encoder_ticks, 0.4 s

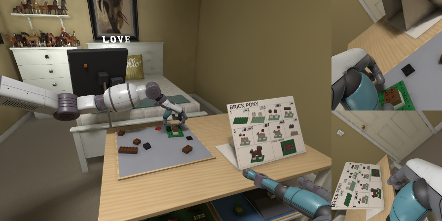R joints 16 44 27 104 80 -54 63, 671 -534 253, 52 82 -24, 76 -57 -31, 119, tips 21 -14 152, 30 130 154, 6 130 155. L joints 72 18 -44 70 42 -62 1, 916 46 71, 4 0 -100, -86 50 -3, 29, tips 24 -24 133, 25 -92 135, 9 -55 86. Torso joints 494. Base. Camera 303 -574 541, 60 69 -40, 75 -66 0
2229,2547,2361,3235,2953,1430,2763,119,21,-14,152,30,130,154,6,130,155,2868,2248,1550,2840,2521,1340,2063,29,24,-24,133,25,-92,135,9,-55,86,494,0,0,2048

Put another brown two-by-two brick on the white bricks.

2230,2547,2360,3232,2954,1430,2761,119,21,-14,152,30,130,154,6,130,155,2708,2415,1588,3122,2470,1495,2040,28,24,-25,134,25,-91,135,9,-55,93,494,0,0,2048
